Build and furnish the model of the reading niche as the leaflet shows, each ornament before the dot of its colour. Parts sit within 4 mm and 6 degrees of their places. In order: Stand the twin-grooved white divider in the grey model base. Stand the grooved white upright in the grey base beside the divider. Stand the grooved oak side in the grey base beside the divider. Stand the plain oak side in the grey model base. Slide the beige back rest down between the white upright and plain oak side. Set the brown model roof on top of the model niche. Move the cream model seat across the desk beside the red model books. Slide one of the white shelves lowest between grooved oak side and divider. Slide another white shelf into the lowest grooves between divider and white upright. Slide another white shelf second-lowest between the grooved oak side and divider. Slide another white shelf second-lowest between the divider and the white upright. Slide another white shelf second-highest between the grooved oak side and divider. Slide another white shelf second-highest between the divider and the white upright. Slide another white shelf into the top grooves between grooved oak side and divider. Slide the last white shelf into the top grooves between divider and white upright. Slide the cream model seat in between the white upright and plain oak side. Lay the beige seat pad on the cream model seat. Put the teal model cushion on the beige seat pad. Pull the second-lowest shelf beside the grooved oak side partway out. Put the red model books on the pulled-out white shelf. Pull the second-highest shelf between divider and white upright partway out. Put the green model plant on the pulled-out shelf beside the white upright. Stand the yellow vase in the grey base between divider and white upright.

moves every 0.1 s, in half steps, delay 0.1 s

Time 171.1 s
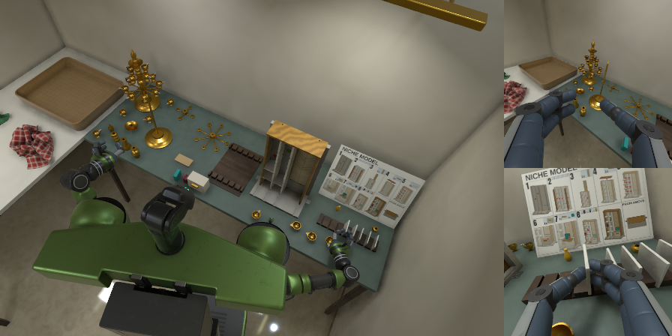C556 R628850396546527584587506451000t500491644i512507646m488507646e537817324 L367764448489534593599501512033t500526645i512475647m488475646e386816357

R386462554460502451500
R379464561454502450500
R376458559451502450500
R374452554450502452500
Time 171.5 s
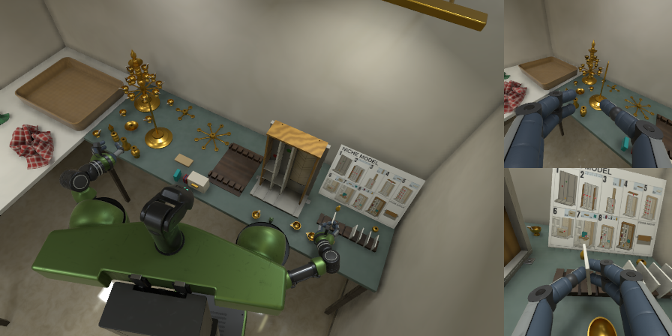C556 R607844405556534575582467454000t500491644i512507646m488507646e512820319 L366764448489534593599500512033t500526645i512475647m488475646e386816357

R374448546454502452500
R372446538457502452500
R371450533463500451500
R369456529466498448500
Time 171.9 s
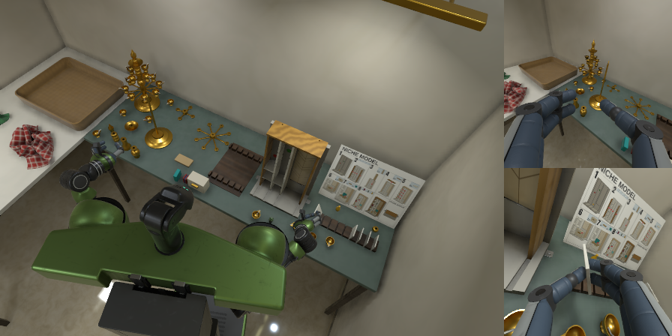C556 R586836412567536565568435466000t500494643i512505645m488506646e502818308 L366764448489534593599500512033t500526645i512475647m488475646e386816357

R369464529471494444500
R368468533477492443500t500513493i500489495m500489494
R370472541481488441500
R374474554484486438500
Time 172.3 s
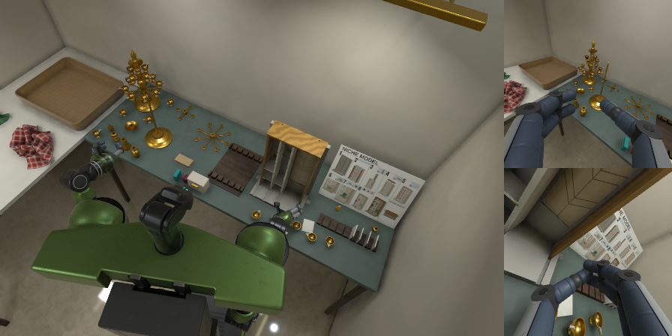C556 R565830418574523563545413479000t500498641i512502644m488502644e506817298 L366764448489534593599500512033t500526645i512475647m488475646e386816357

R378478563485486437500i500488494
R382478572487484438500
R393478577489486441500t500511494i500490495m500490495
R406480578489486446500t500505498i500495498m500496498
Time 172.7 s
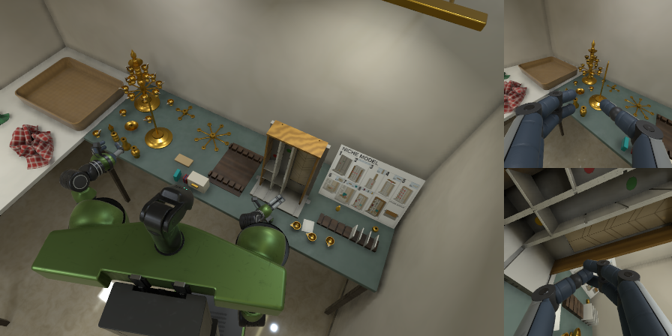C556 R545826429573502568513401489000t500498641i512502644m488502644e515818304 L366764448489535593599500512033t500526645i512475647m488475646e386816357

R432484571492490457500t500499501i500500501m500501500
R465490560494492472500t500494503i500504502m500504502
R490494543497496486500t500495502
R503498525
